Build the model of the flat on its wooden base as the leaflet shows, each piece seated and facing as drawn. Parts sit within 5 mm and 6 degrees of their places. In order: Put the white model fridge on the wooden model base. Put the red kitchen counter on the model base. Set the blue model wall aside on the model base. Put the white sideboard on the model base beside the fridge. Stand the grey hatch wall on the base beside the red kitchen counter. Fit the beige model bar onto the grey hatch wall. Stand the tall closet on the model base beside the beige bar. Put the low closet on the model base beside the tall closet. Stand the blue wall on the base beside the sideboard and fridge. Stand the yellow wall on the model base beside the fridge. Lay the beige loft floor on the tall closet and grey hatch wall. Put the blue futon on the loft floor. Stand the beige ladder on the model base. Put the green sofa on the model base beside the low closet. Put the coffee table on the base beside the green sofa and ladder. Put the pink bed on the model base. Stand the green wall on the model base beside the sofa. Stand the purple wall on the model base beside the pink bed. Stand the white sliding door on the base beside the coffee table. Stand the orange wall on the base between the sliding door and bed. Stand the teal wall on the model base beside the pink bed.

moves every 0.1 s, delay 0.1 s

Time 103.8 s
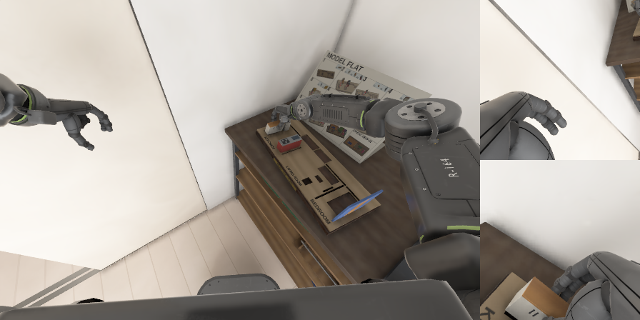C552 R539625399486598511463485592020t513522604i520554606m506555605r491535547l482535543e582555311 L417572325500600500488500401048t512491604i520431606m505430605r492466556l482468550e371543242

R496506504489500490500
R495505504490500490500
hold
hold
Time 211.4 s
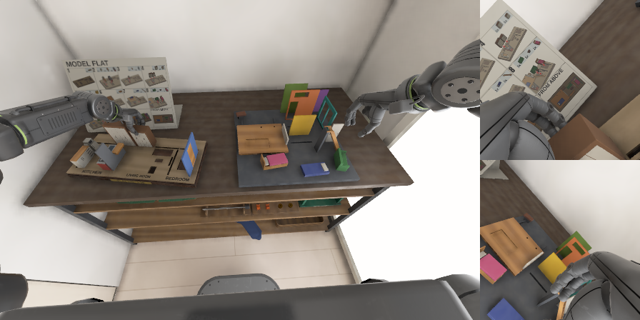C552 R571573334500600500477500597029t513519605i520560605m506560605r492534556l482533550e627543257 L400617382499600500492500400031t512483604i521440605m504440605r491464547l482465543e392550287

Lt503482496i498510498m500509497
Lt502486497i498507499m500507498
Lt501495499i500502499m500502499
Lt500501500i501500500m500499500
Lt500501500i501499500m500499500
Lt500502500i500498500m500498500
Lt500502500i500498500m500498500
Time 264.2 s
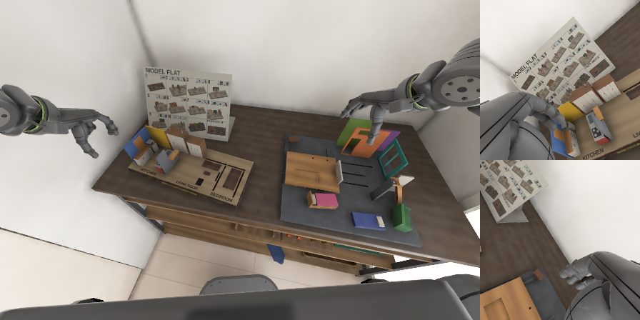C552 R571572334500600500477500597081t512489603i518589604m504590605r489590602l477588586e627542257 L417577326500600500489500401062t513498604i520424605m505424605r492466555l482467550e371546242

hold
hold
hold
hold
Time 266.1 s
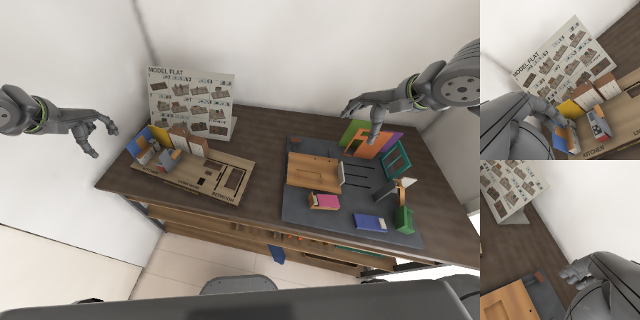C552 R571572335500600500477500597081t512489603i518589604m504590605r489590602l477588586e627542257 L417577326500600499489499401062t513498604i520424605m505424605r492466555l482467550e370546242

R509516503500489499500t500515501i499487501m500490500r500490500l500493504
R514526506501483499500t500517501i500486500m500487500r500489500l500491505
R517532507501479499500t500515500i500488500m500487500r500489500l500490504
R519535508501477499500t500513500i500488500m500487500r500489500l500490503
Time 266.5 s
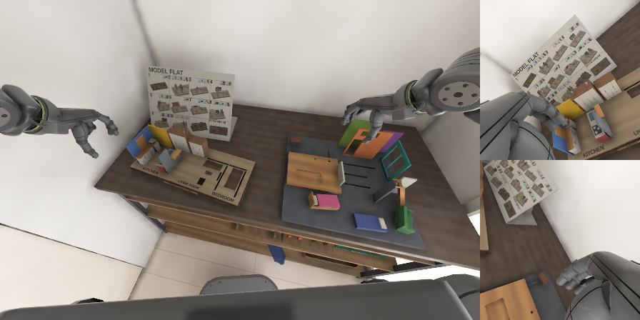C552 R574578336501600500466501594058t512505604i518574605m504578605r489580602l477580590e627544256 L417577326500600499489499401062t513498604i520424605m505424605r492466555l482467550e371546242

R519536508501476499500t500511500i500487500m500488500r500489500l500490501
R519536508501476499500t500509500i500490500m500488500r500489500l500488500
R519536508501476499500t500502500i500495500m500493500r500488500l500489500
R519536509501475499500t500501500i500497500m500496500r500495500l500495500
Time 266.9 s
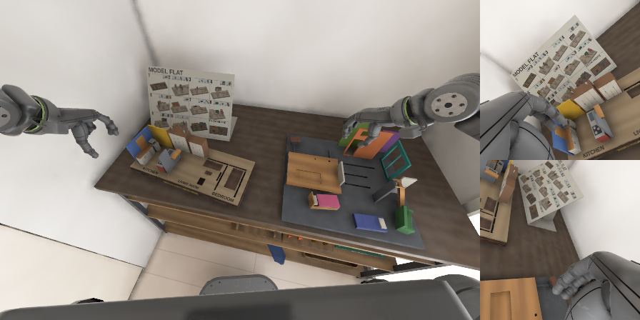C552 R580589339502600500443501582031t512518604i517560605m504563605r489566603l477565592e628548254 L417577326500600499489499401062t513498604i520424605m505424605r492466555l482467550e370546242

R519536509501475499500t501499500i500499500m500501500r500495500l500497500
R519536509502475499500t501504500i500497500m500499500
R519536509502476499500t500502500i501500500m500497500
R519536509502476499500t500503500i500498500m500498500
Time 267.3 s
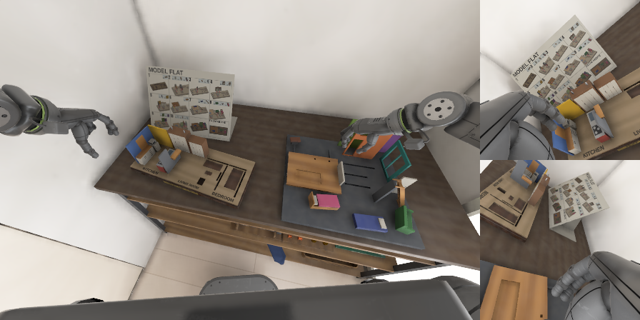C552 R585600342502600502423501564027t513519604i517558605m504561605r489559603l476561592e627547257 L417577326500600499489499401062t513498604i520424605m505424605r492466555l482467550e370546242

R519536508502476499500t499500500i500501500
R519536508502475499500m500499500
R519536509502475499500t500499500
R519536509502475499500e488512532 Le500499501
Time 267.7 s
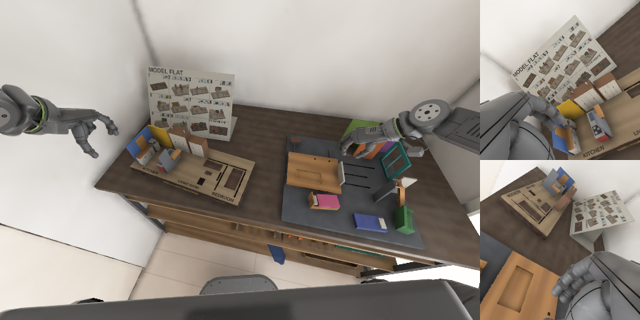C552 R591612345502600503409501542026t512520604i518558605m504559605r489559603l476561592e625547265 L417577326500600500489500401062t513498604i520424605m505424605r492466555l482467550e370546242

R518536509502476499500
R518536508502476499500
R517536507502477499500
R514535506502481499500
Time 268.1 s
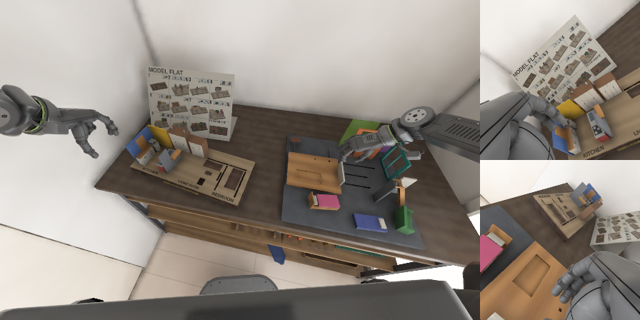C552 R597623348502600505401501517026t513520604i518558605m504558605r489559603l476561592e621551274 L417577325500600500489499401062t513498604i520424605m505424605r492466555l482467550e370546242

R509533504501486499500
R505523502
R502513500
hold
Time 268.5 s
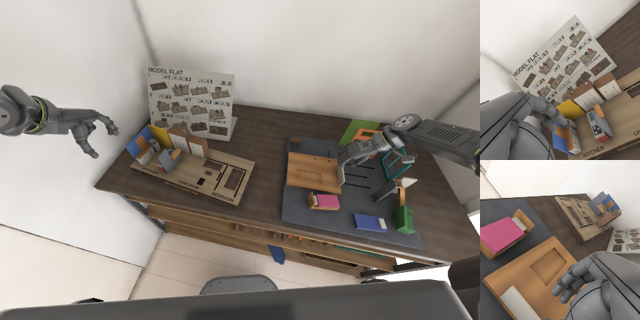C552 R600633349501600506400501502026t513520604i518558605m504558605r489559603l476561592e616556282 L417577325500600499489499401062t513498604i520424605m505424605r492466555l482467550e370546241

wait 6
R499499500
hold
hold
hold
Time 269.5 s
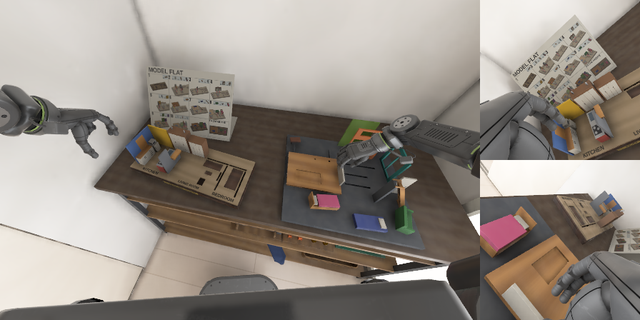C552 R600633350502600507400501502026t513520604i518558605m504558605r489559603l476561592e615557283 L417577325500600499489499401062t513498604i520424605m505424605r492466555l482467550e370546242

R500508499
R500517498
R500525498
R500528499
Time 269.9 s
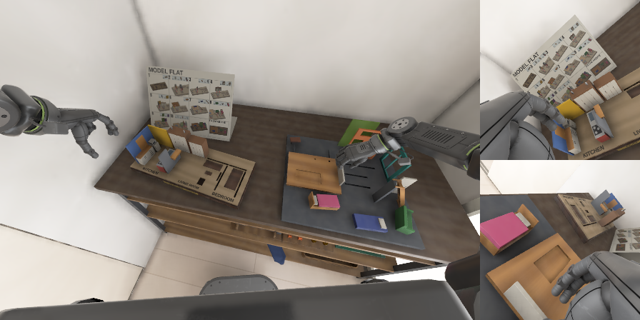C552 R600636349501600507400501502026t513520604i518558605m504558605r489559603l476561592e615558284 L417577325500600499489499401062t513498604i520424605m505424605r492466555l482467550e370546242

R500528499e491521507
R500525499e492522505
R500518498
hold
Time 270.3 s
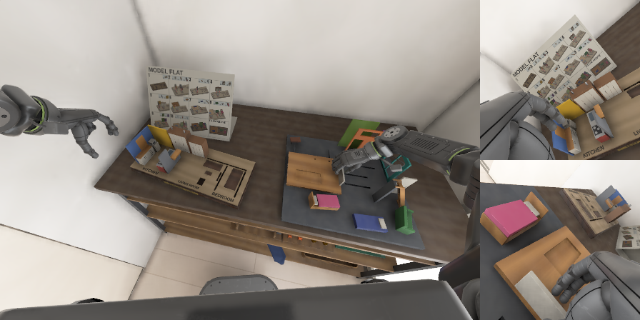C552 R600645349501600506400501502026t513520604i518558605m504558605r489559603l476561592e612564286 L417577325500600499489499401062t513498604i520424605m505424605r492466555l482467550e370546242

hold
Rt500502500i500497500m500498500r500496500l500497500
Rt500504500i500495500m500496500r500494500l500495500
Rm500496500r500494500l500495500
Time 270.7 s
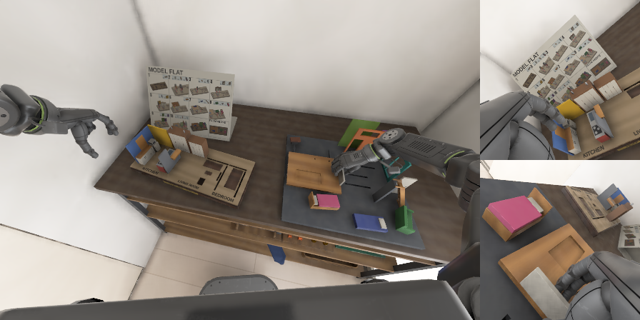C552 R600646349502600507400501502024t513521604i518557605m504557605r489557603l476559592e612566286 L417577325500600499489499401062t513498604i520424605m505424605r492466555l482467550e370546242

Rt500504500i500495500m500496500r500494500l501495500
Rt500503500i500495500m500496500r500494500l501495500
Rt500503500i500495500m500496500r500494499l500495500
Rt500504500i500495500m500496500r500494499l500495500
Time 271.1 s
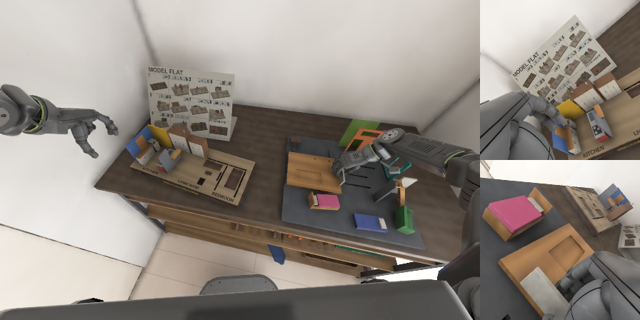C552 R600647349502600507400501502014t513525604i518551605m504552605r489549603l477553592e612566286 L417577325500600499489499401062t513498604i520424605m505424605r492466555l482467550e370546242

Rt500504500i500495500m500496500r500494500l500495500
Rt500504500i500494500m500496500l500495500
Rt500504500i500500499m500495500l500495500
Rt500501500m500495500
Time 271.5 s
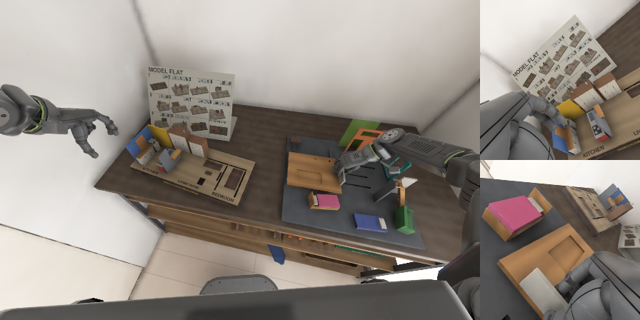C552 R600646349502600507400501502005t513529604i518546606m504547605r489543602l477546592e612566286 L417577325500600499489499401062t513498604i520424605m505424605r492466555l482467550e370546242

Rt500499500i500501499m500495500
Rt501512496i499491498m500499499r500498500l500497500
Rt503524490i499484495m500496497
Rt504533483i499481492m500493495
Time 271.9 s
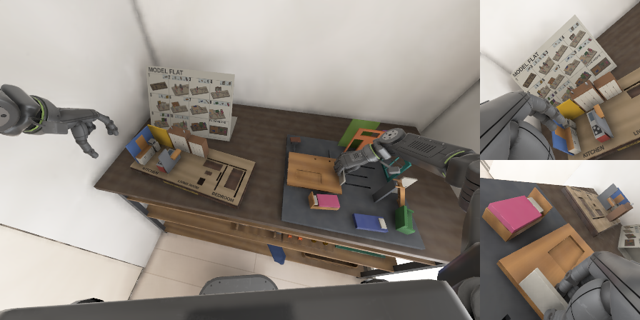C552 R601646349502600507400501502002t513530604i518546605m504544605r489542603l476543592e612566286 L417577325500600499489499401062t513498604i520424605m505424605r492466555l482467550e370546242

Rt504531483i498481491r501494497
Rt503531483i497480490m500492496l500499500
Rm501492496r502493497
Ri498479490
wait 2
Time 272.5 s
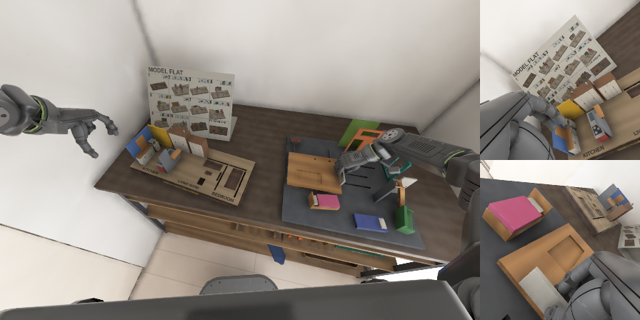C552 R600646349501600507400501502000t514532604i518545606m504543604r489540603l476541592e612566286 L417577325500600499489499401062t513498604i520424605m505424605r492466555l482467550e370546242

R501490499501500504500
R501481499502499507500
R501473499502499510500
R501470499503499511500
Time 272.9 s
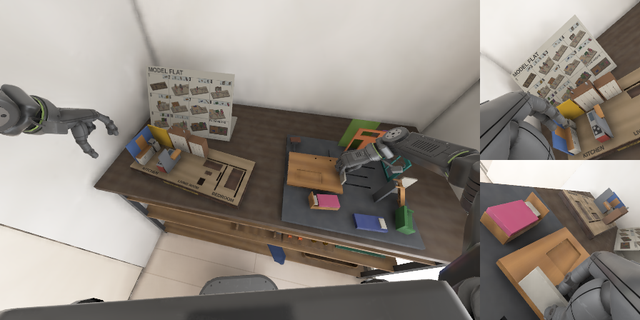C552 R600643349497600507400497501000t514532604i518545606m504543605r489541603l476541592e612566285 L417577325500600499489499401062t513498604i520424605m505424605r492466555l482467550e370546242

R501469499502500512500t502530484m500493496
R500471499502500511500
R500478499502500508500
hold
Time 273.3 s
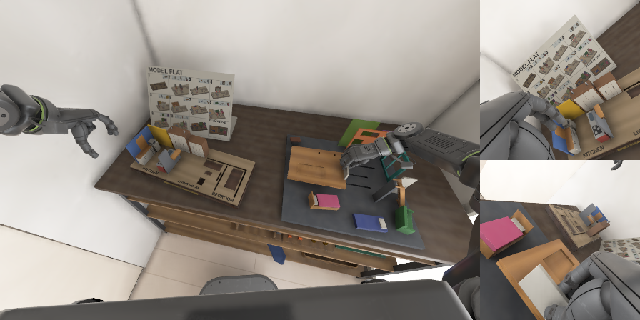C552 R600635349486599510401486501000t514532604i518546606m504544605r489540603l476541592e614564283 L417577325500600499489499401062t513498604i520424605m505424605r492466555l482467550e370546242

hold
hold
R500498499500500501500t501529484i498478488
hold
hold
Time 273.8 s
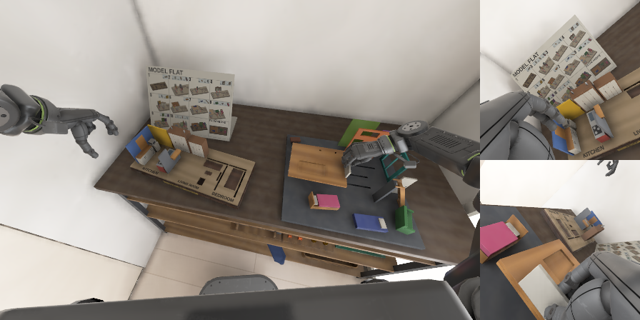C552 R600633349483598511401483500000t514532604i518546606m504544605r489540603l476541592e615563282 L417577325500600499489499401062t513498604i520424605m505424605r492466555l482467550e370546242

hold
hold
Rt500528485
R491497500
R476493501500500501500
